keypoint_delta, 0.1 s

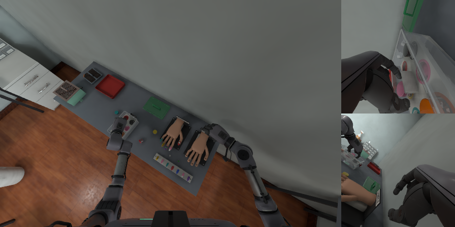R 206 711 165, -38 81 45, -65 -58 50, 18, tips 15 24 124, 22 69 125, 5 44 74, -11 40 66, -27 37 60. L -368 829 251, -55 74 39, -45 13 -88, 28, tips 15 -17 124, 23 -76 125, 5 -44 74, -11 -40 66, -27 -38 60. Base. Head 0 69. Camera 898, 0 93 36, 100 0 0

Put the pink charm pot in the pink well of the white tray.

R500500500497497502503503498t500500500i500500500m500500500r500500500l500500500 L500500500503499506497501494t500495500i500504500m500499500r500500500l500500499 B500500500 E500500
